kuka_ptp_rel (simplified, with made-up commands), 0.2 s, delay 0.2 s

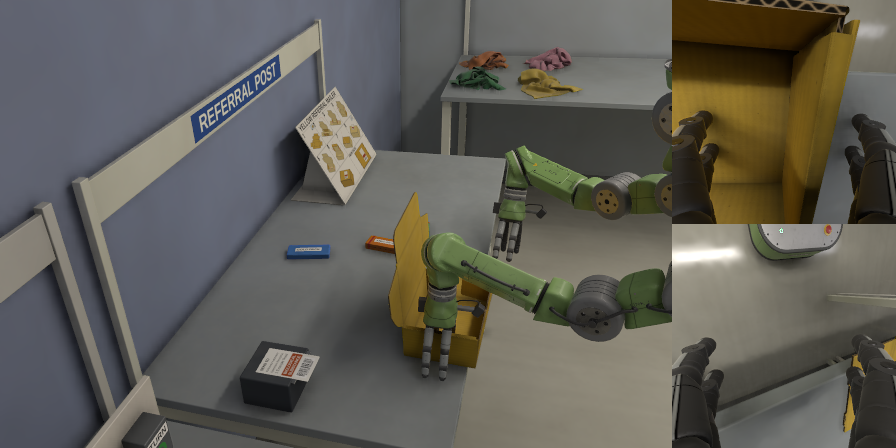R joints 40 -11 64 41 151 132 12, 421 -382 800, 5 37 -93, 11 92 38, 126, tips 19 -74 146, 18 74 147, -18 74 147, -18 -74 147. L joints -14 7 39 58 129 131 55, 537 99 818, 1 6 -100, 0 100 6, 126, tips 19 74 147, 18 -77 145, -18 -76 145, -18 74 147. Torso joints 702. Base. Camera 394 1183 1763, 28 -83 -49, -96 -29 -6

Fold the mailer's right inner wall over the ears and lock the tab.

R: PTP_REL {A1 -1.39, A2 -0.72, A3 -2.44, A4 1.41, A5 2.23, A6 -3.44, A7 2.85}
L: PTP_REL {A1 0.03, A2 -0.18, A3 0.14, A4 0.15, A5 -0.04, A6 -0.01, A7 -0.22}
L: GRIP(119.0)
L: SET_index({index_x 0.0, index_y 1.2, index_z 0.1})
